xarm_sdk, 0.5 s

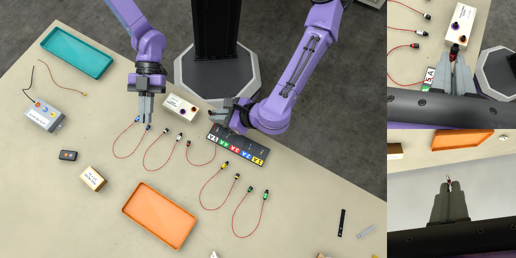R 596 -249 171, 88 -13 -46, 18 98 7, 4. L 574 -52 102, -32 -66 -68, -90 44 0, 9. Camera 931 -85 955, -35 -4 -93, 4 100 -6
right.set_servo_cartesian([596.4, -248.8, 171.3, 171.1, 62.2, 161.7])
right.set_gripper_position(38)
left.set_servo_cartesian([573.5, -52.2, 102.3, -179.7, -47.5, -116.1])
left.set_gripper_position(84)

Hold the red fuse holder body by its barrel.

right.set_servo_cartesian([583.6, -182.7, 175.4, 171.1, 69.1, 164.7])
right.set_gripper_position(0)
left.set_servo_cartesian([552.4, -40.4, 109.9, -206.6, -57.5, -76.9])
left.set_gripper_position(0)
